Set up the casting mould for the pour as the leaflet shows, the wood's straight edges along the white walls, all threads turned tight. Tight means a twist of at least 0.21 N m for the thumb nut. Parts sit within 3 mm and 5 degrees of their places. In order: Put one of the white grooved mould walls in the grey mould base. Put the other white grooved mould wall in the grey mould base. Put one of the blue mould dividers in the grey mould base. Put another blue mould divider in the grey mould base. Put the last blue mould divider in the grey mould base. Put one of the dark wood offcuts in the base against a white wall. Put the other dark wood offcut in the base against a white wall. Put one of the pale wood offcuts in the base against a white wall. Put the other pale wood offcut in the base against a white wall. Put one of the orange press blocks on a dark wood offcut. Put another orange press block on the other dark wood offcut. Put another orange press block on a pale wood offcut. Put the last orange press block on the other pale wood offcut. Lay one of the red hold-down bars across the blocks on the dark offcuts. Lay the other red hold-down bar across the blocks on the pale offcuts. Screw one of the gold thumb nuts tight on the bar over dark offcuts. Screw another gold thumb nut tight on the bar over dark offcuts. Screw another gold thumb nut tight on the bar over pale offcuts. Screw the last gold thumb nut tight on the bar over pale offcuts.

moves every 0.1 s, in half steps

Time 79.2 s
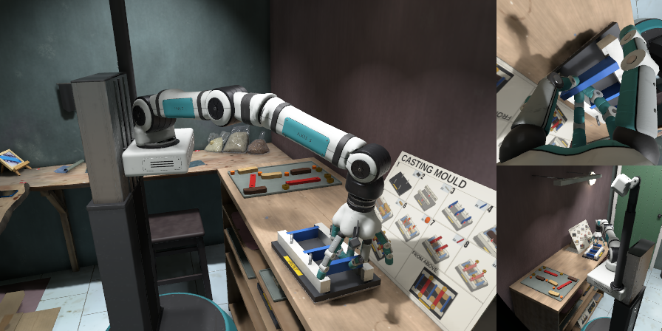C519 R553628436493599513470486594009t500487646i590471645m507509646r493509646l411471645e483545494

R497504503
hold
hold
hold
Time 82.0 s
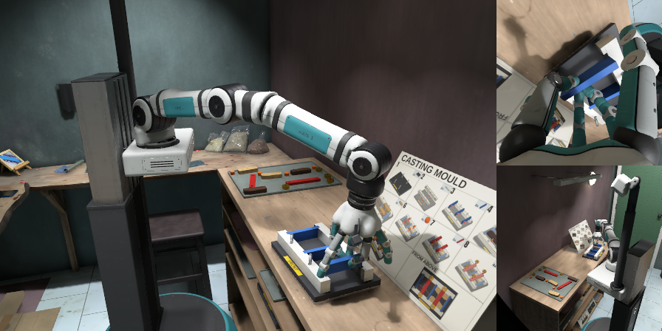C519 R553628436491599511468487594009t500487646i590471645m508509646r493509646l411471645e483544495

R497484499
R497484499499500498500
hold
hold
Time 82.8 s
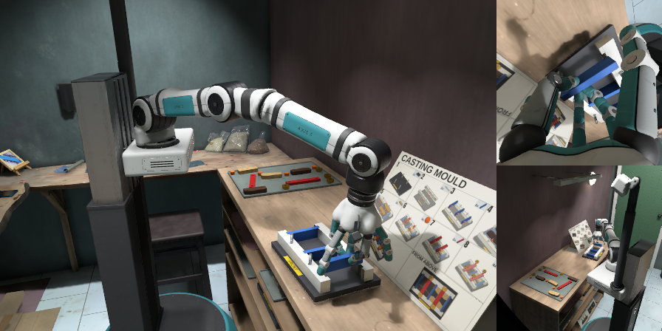C519 R553626436491599510468487594009t500487646i590471645m507509646r493509646l411471645e483543495

R499498504489500498500
R499500509477500495500
R498498511470500494500
R497502510470500494500
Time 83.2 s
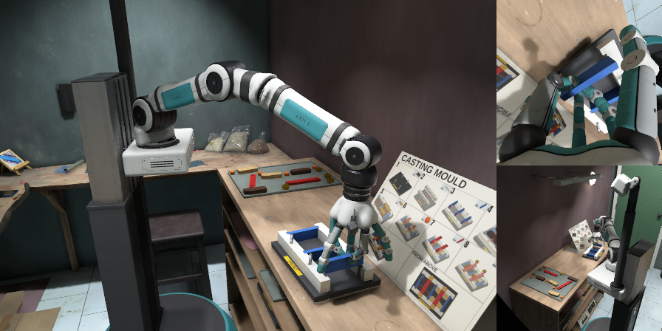C519 R553627437494600493468504595009t500487646i590471645m507509646r493509646l411471645e482530499

R497502510474498492500
R495504510476498492500
R496504508485500495500
R498504507
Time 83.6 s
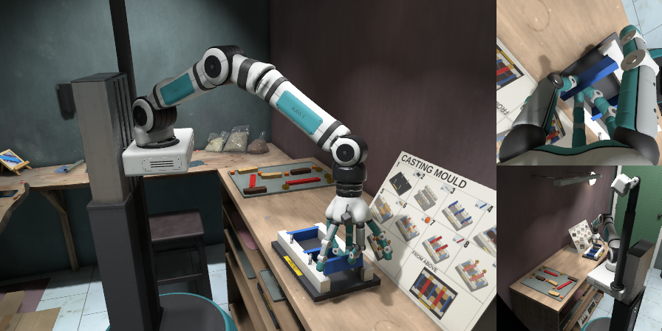C519 R553628438499598480468519593009t500487646i590471645m507509646r493509646l411471645e481520505

R497502503
R497500503
R496498506
R494496508
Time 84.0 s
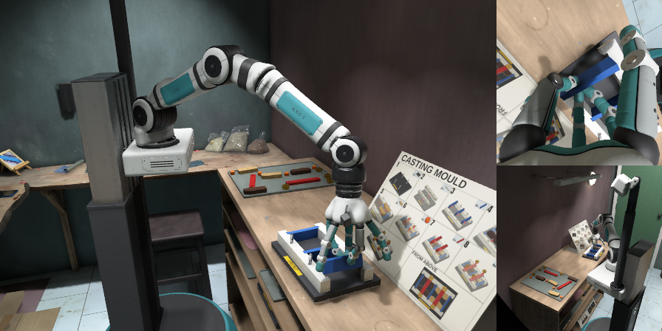C519 R553629438499598480468519593009t500487646i590471645m507510647r492509647l411471645e481520505

R494496508
R496496506502500499500m503489495r500490495
R499500503510500503500
R499502498517500507500
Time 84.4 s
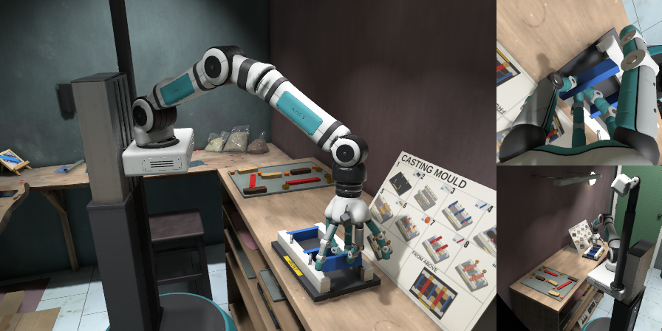C519 R552628439497599484468514594009t500487646i590471645m507510646r492509646l411471645e481520504

R500508494520500508500
R502512493520500508500
R499512496515500505500
hold
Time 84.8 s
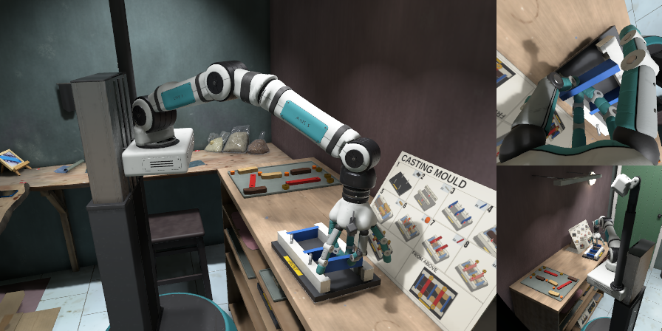C519 R553629438493600496468502595009t500487646i590471645m507510645r492509646l411471645e483530500

hold
R498506501
R497500499m503490497r500491496
R499496496
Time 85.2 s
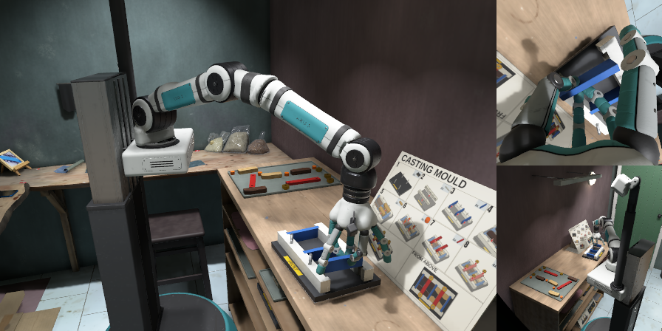C519 R553628438493600496468501595009t500487646i590471645m507510646r492509646l411471645e483530500

R499490496
R499486496
R499484498
R498488501
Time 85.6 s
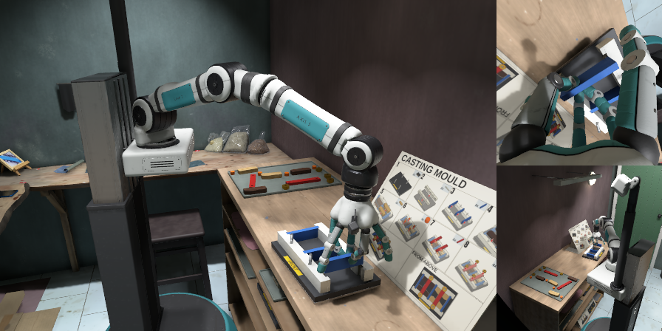C519 R553626437493600496468501595009t500487646i590471645m508510646r493510646l411471645e482530499

R498494501
hold
hold
R500500500512498504500
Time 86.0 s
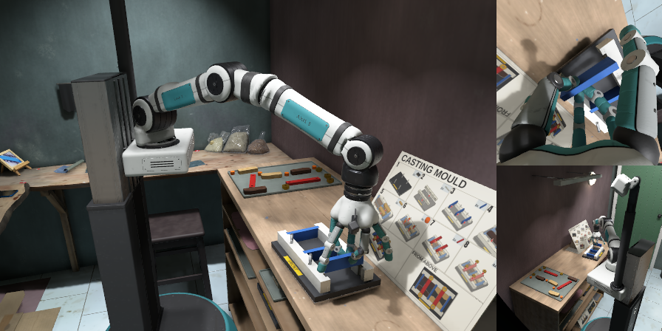C519 R553626437492600497468500595009t500487646i590471645m508510646r493510646l411471645e482530499

R499504498522496509500
R496508499518496508500
R496502501508498504500
R497498503502500499500
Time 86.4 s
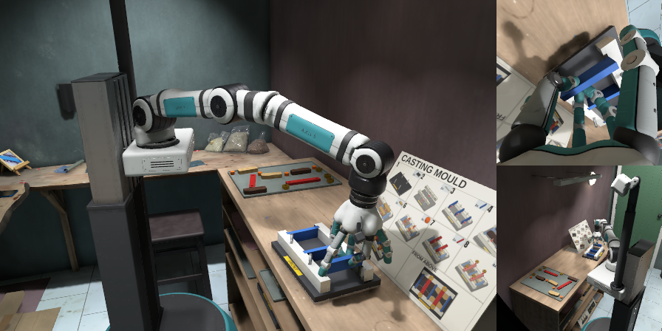C519 R553628436488599508466488593009t500487646i590471645m508510646r493510646l411471645e484544496

hold
hold
hold
R498492501
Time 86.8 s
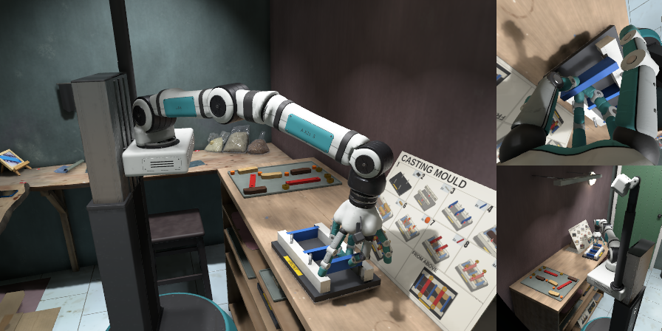C519 R553628436488599508466488593009t500487646i590471645m508510646r493510646l411471645e484544496

R497486499
R497484499499500498500
R496486499
hold
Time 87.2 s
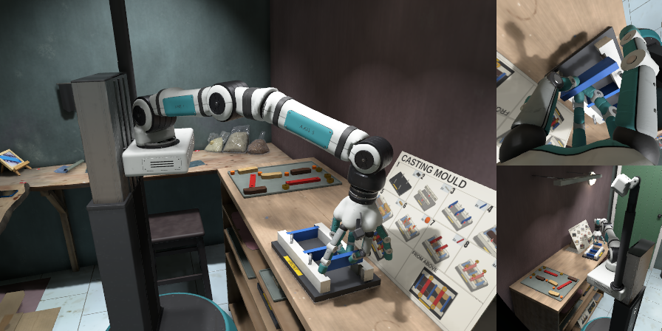C519 R553625436489599508466489593009t500487646i590471645m508510646r493510646l411471645e483542496

R496496501
hold
hold
R498500505489500498500
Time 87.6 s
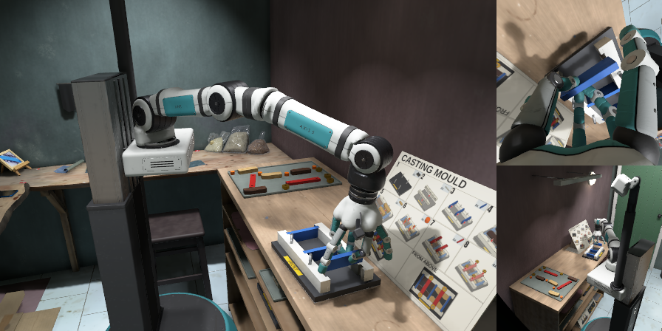C519 R553625436489599507466490594009t500487646i590471645m508510646r493510646l411471645e483542496

R499504509479500495500
R498502513476500492500
R498504511476500492500
R497504510476500492500
